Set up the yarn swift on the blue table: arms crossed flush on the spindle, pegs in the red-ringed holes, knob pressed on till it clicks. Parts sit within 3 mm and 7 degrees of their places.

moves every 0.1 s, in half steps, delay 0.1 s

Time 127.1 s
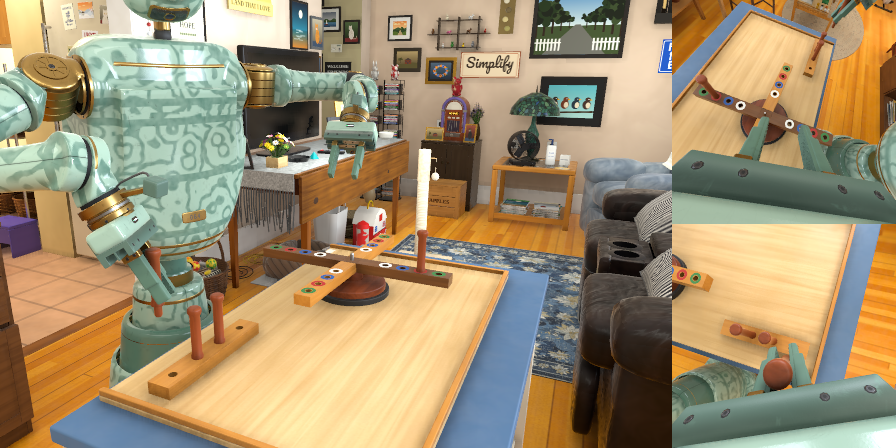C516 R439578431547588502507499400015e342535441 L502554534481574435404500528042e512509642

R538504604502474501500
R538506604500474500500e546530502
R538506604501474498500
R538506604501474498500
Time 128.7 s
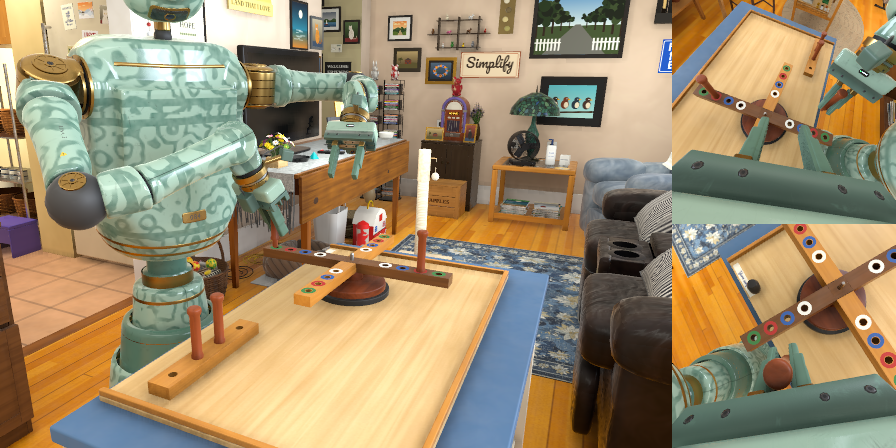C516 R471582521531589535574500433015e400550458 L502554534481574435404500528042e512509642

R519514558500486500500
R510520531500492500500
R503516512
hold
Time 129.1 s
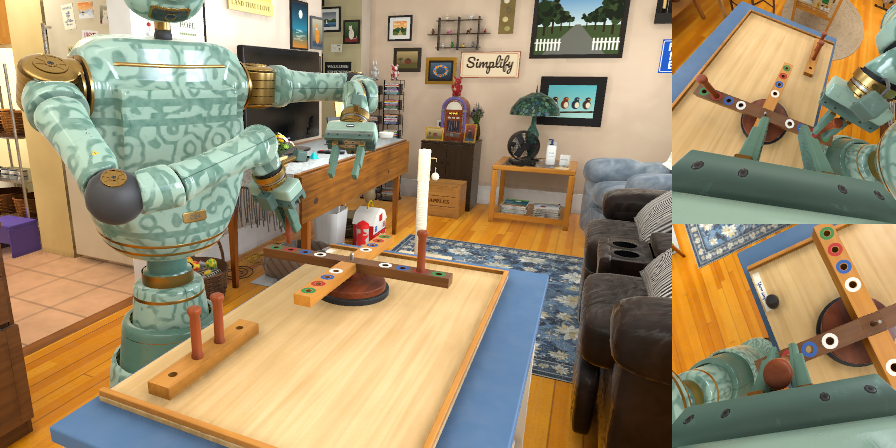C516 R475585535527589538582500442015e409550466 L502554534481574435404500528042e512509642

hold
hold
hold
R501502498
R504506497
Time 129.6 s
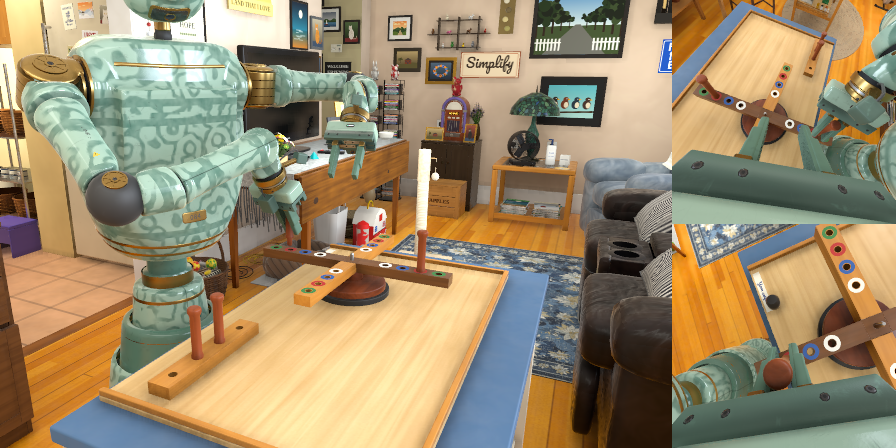C516 R476586535527588538582500442015e409551466 L502554534481574435404500528042e512509642

R504506497
R501506498
R500506500
R500506500
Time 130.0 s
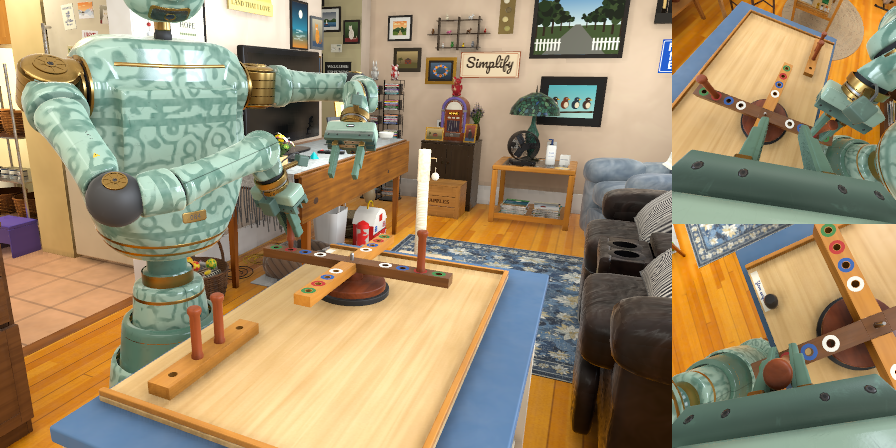C516 R476587534527588538582500442015e408551466 L502554534481574435404500528042e512509642

R499506502
R498506499
R498504499
hold
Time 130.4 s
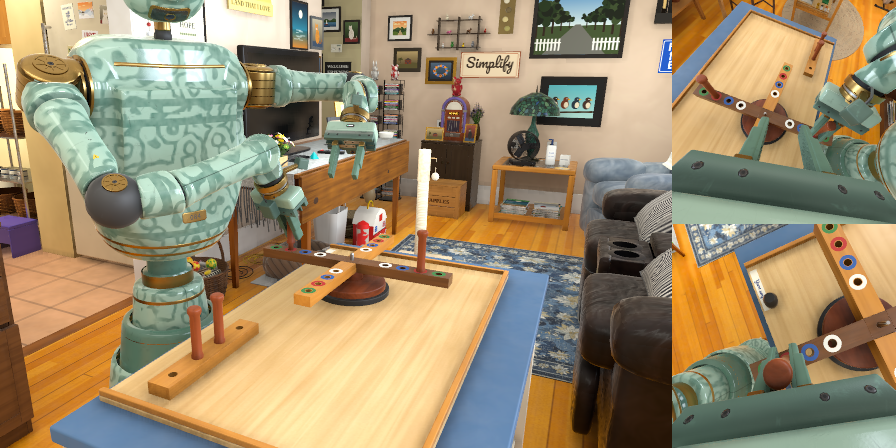C516 R476589534527588538582500442015e408552466 L502554534481574435404500528042e512509642

R500502500
R500502500
hold
hold
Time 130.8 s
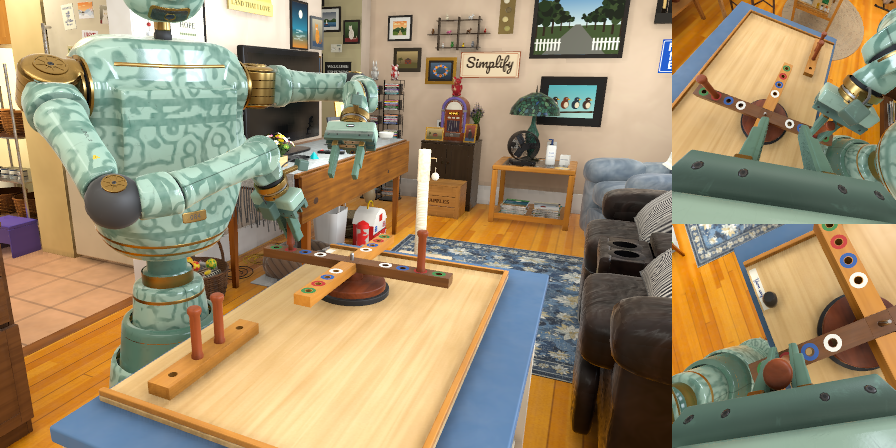C516 R476589534527588538582500442015e408552466 L502554534481574435404500528042e512509642

R499504502
R499508502
R500510500
R498510499
R498508499
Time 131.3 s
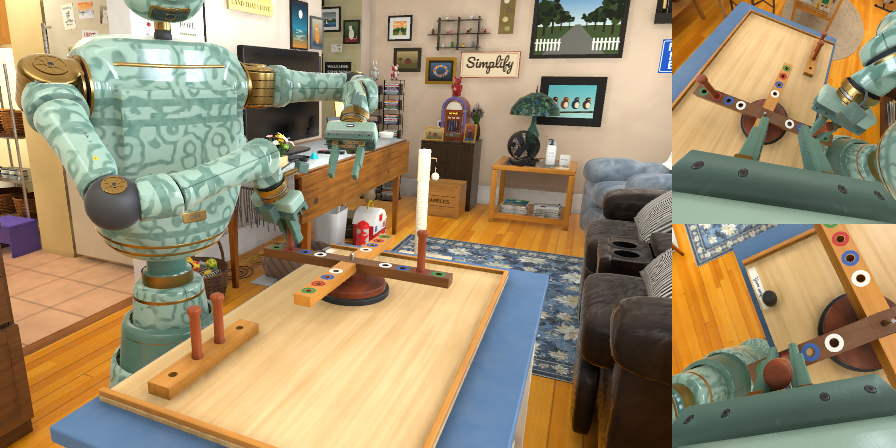C516 R476591534527588538582500442015e407553467 L502554534481574435404500528042e512509642

R500506500
R500504500
hold
hold
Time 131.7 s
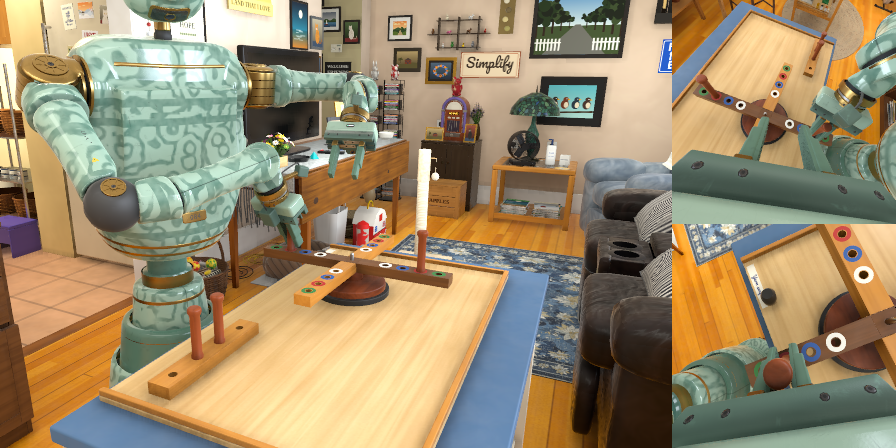C516 R476593534527588538582500442015e407554467 L502554534481574435404500528042e512509642

R500500500502500501527
hold
R500498500500500500500
hold
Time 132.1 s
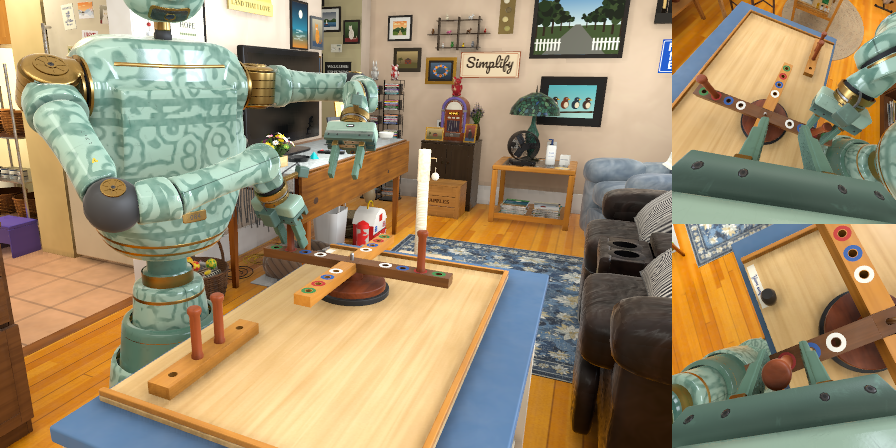C516 R476593534527588539582501442042e407554467 L502554534481574435404500528042e512509642

R496498498
R486492482
R474484461500502500500e470498470
R466480436500510500500e451498457
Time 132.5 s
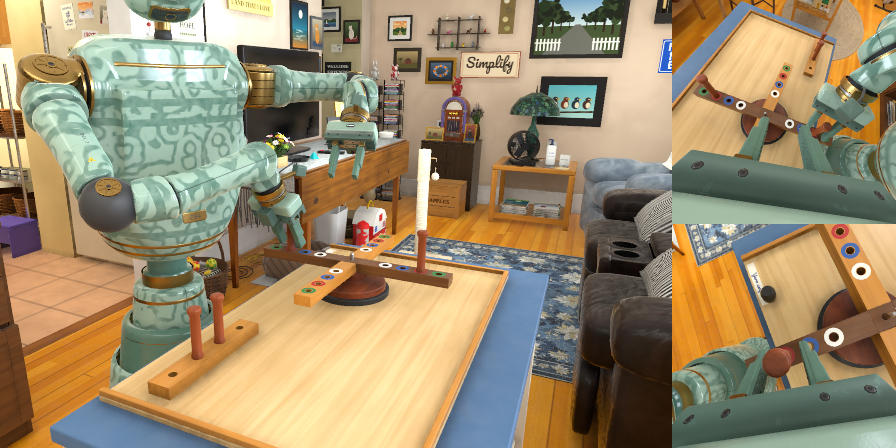C516 R474591531527588538581500442042e406554465 L502554534481574435404500528042e512509642

R463480414500518500500e436494448
R465478404500524500500
R467476401500528500500
R468474399500530500500
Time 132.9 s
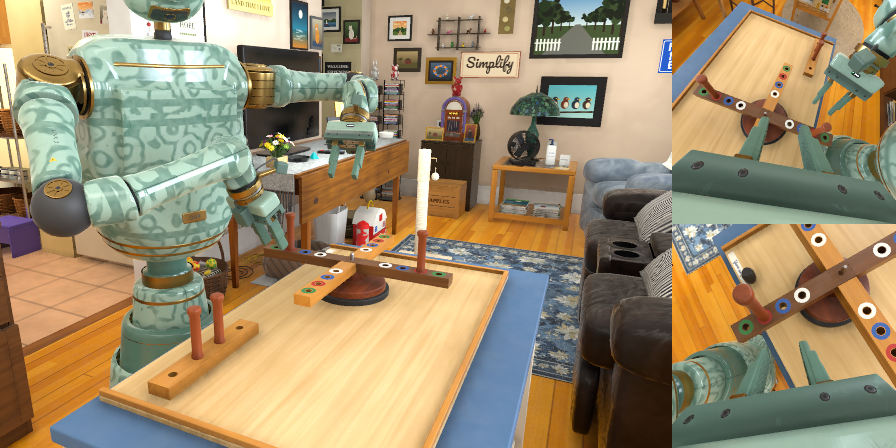C516 R467587512533588534572500431042e392552455 L502554534481574435404500528042e512509642

R466474398499530502500
R466474398499528502500
R468474399500528500500
R468474399500528500500
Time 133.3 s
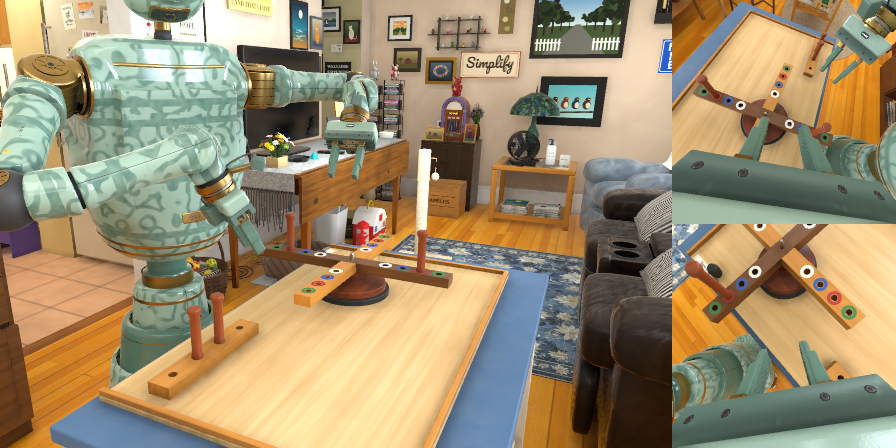C516 R459581490539588526555500416042e376547446 L502554534481574435404500528042e512509642

R466474398500528500500
R466474398500528500500e435478487
R466476398499530502500e440478492
R465476400497530501500e446474492
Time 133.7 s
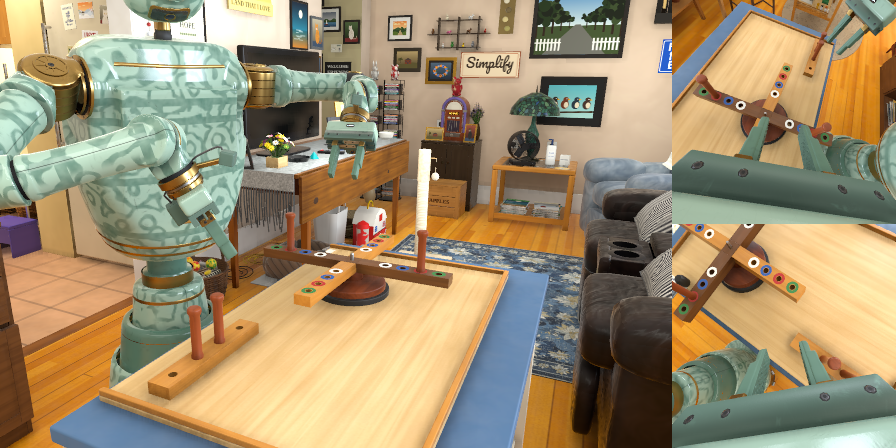C516 R452575467544588517535501406042e361542441 L502554534481574435404500528042e512509642

R466478398498530499500
R466496398500528500500
R467518405500526500500
R477546432500520500500
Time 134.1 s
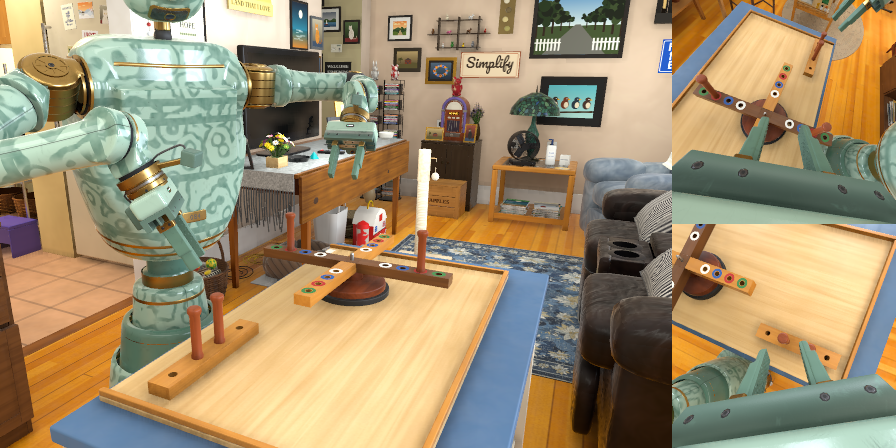C516 R445573445546588507514500401042e349537440 L502554534481574435404500528042e512509642

R487566461500512500500
R494564484
R497548496497502501500
R499526502
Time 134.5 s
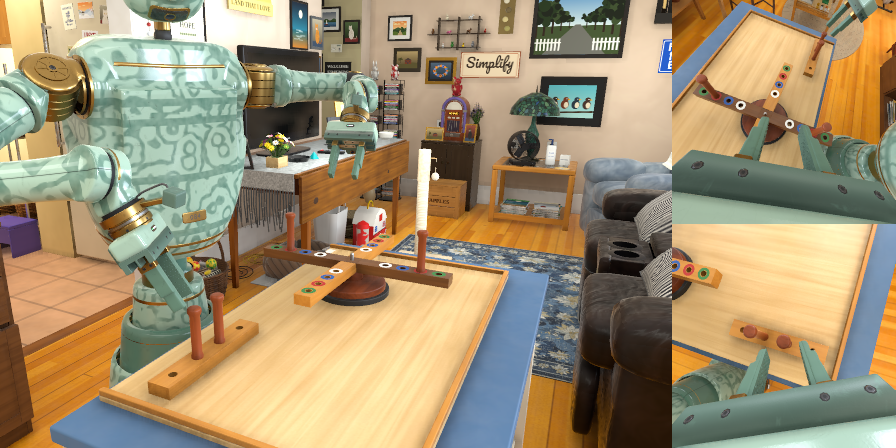C516 R442586437546588503506500400042e345540443 L502554534481574435404500528042e512509642

hold
hold
hold
hold
R511516501
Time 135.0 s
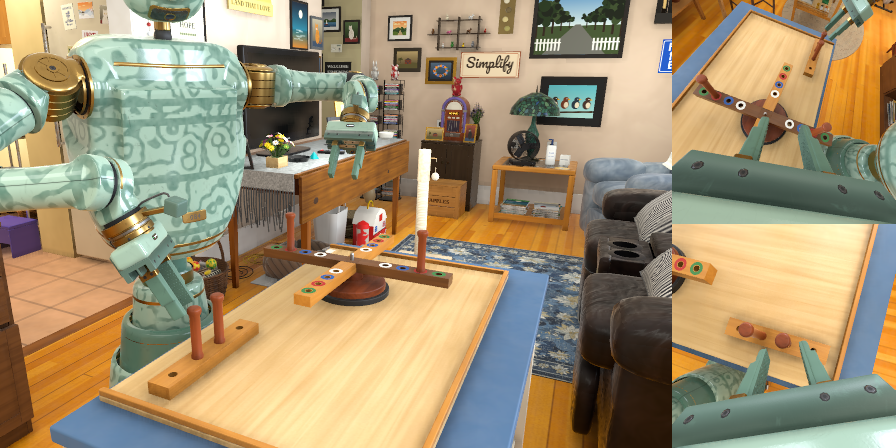C516 R442588437546589502506500400042e345541443 L502554534481574435404500528042e512509642

R522534501
R524542500
R522544501
R517542501501500498500
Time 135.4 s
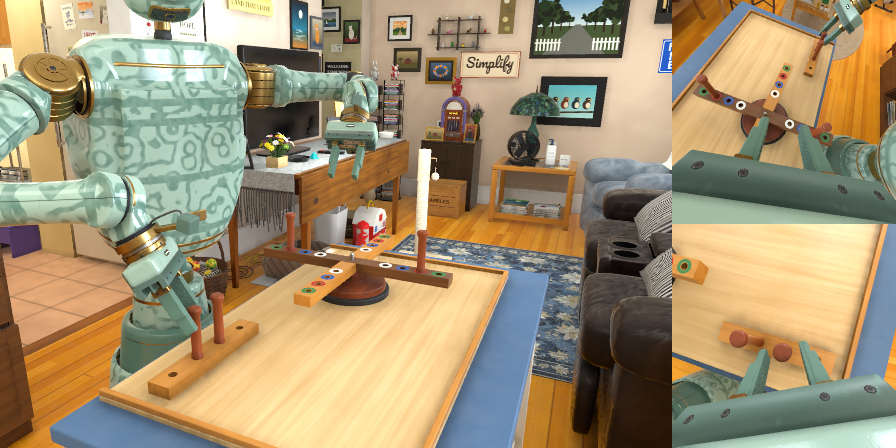C516 R446596437546589503506500400042e349545444 L502554534481574435404500528042e512509642

R513536500
R509534500
R504528502
R500516500
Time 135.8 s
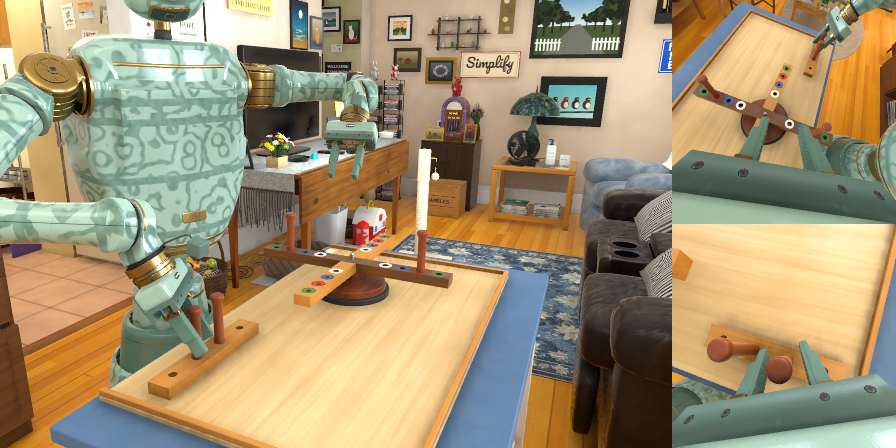C516 R449604437547588503506500400042e352549446 L502554534481574435404500528042e512509642

R500504500
hold
R499500502500500500460
R499498502500500500460
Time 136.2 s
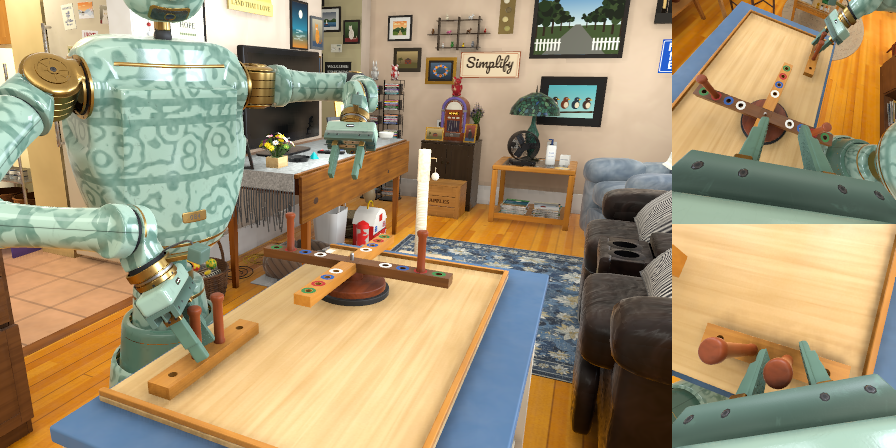C516 R449605437547588503506500400042e352550447 L502554534481574435404500528042e512509642

R500498500500500500460
hold
hold
hold
R498496499
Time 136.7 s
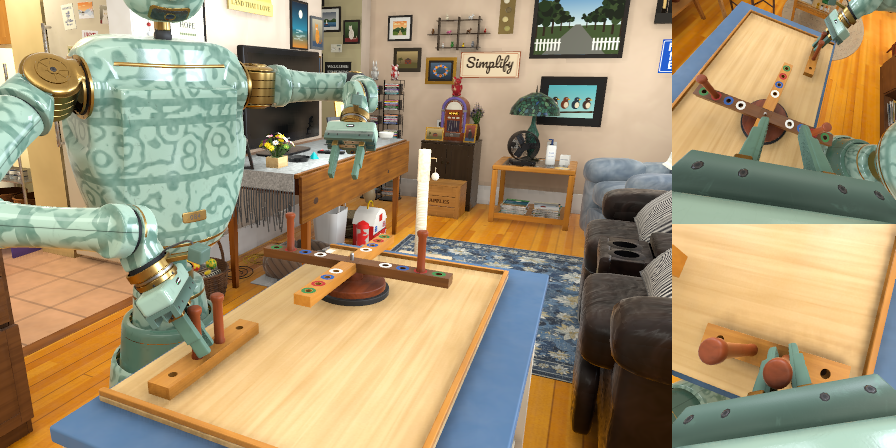C516 R449605437547588503506500400015e352550447 L502554534481574435404500528042e512509642

R497478501
R499458502
R503448504
R507448508
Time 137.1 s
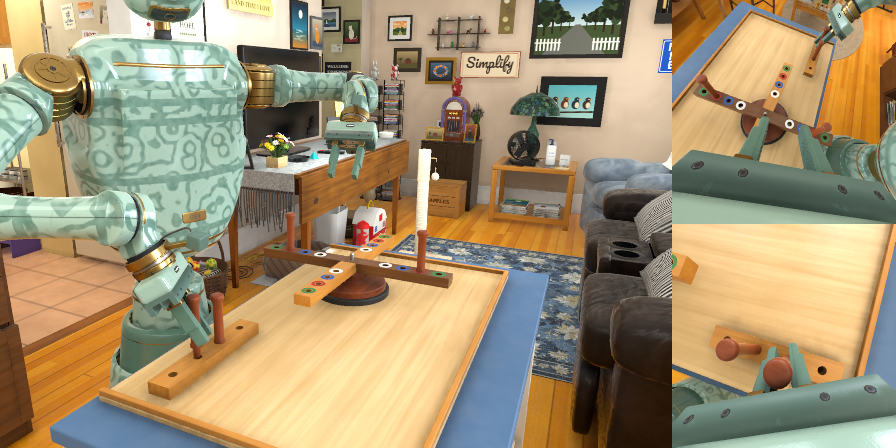C516 R449599437547588503506500400015e352548446 L502554534481574435404500528042e512509642

R517442517500498500500
R525432527500496500500
R534422536500494500500
R540420541500492500500
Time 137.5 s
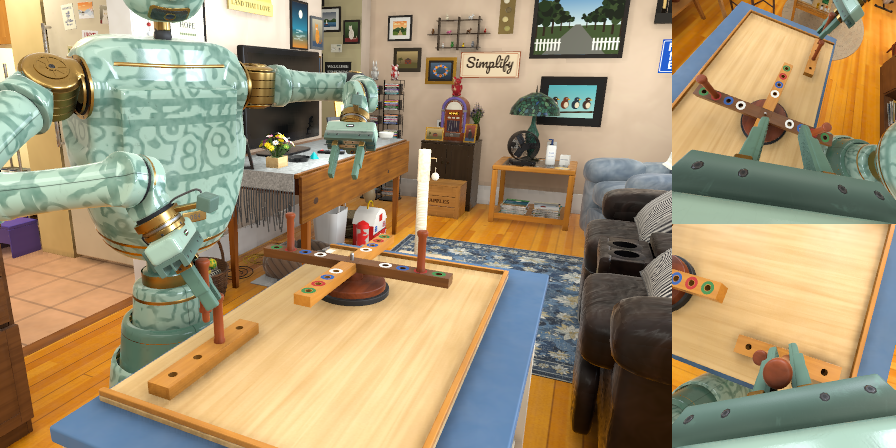C516 R453585442547588503508500400015e355544443 L502554534481574435404500528042e512509642

R548426549500492500500
R557438558502490501500
R564466565502490501500
R569490570500488500500e583508517
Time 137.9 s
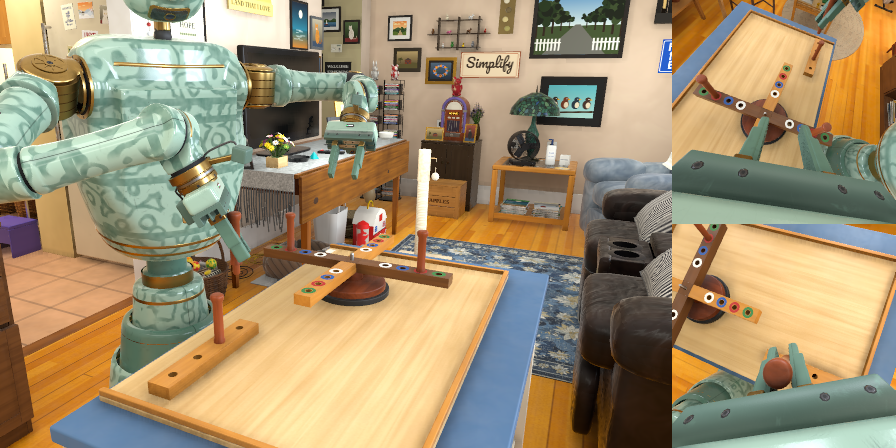C516 R465571453546588507514500401015e368539440 L502554534481574435404500528042e512509642

R569512570498488499500
R569528570500490500500
R569536570501490498500
R568536567501490498500
